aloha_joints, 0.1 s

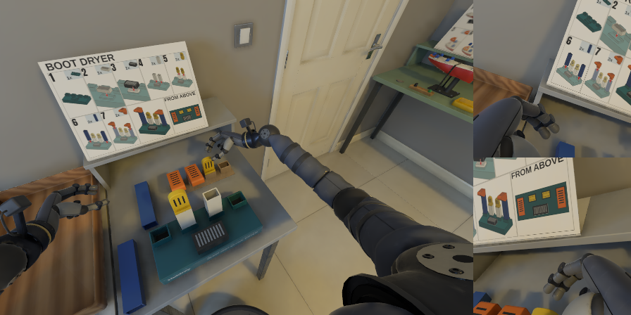R joints 37 30 -33 75 86 -47 15, 639 -107 124, -10 81 -58, 99 14 2, 35, tips 15 22 124, 24 72 126, 6 71 125, -10 40 66, -22 39 60. L joints 3 61 -19 129 19 -45 111, 516 231 190, 46 -68 -57, -83 -56 0, 45, tips 15 -17 124, 23 -77 126, 6 -77 125, -10 -40 66, -22 -39 60. Torso joints 728. Base. Camera 126 -26 640, 65 -23 -73, -33 -94 0
[0.048, 1.059, -0.332, 2.254, 0.340, -0.779, 1.940, 0.47, 0.015, -0.017, 0.124, 0.023, -0.077, 0.126, 0.006, -0.077, 0.125, -0.010, -0.040, 0.066, -0.022, -0.039, 0.060, 0.650, 0.517, -0.579, 1.315, 1.497, -0.826, 0.264, 0.36, 0.015, 0.022, 0.124, 0.024, 0.072, 0.126, 0.006, 0.071, 0.125, -0.010, 0.040, 0.066, -0.022, 0.039, 0.060, 0.728, 0.000, 0.000, 0.000]

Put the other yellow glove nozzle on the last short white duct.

[0.048, 1.059, -0.332, 2.254, 0.340, -0.779, 1.940, 0.48, 0.015, -0.016, 0.124, 0.023, -0.077, 0.126, 0.006, -0.077, 0.125, -0.010, -0.040, 0.066, -0.021, -0.039, 0.060, 0.631, 0.490, -0.584, 1.287, 1.493, -0.801, 0.230, 0.36, 0.015, 0.021, 0.124, 0.024, 0.072, 0.126, 0.006, 0.071, 0.125, -0.010, 0.040, 0.067, -0.021, 0.039, 0.059, 0.728, 0.000, 0.000, 0.000]
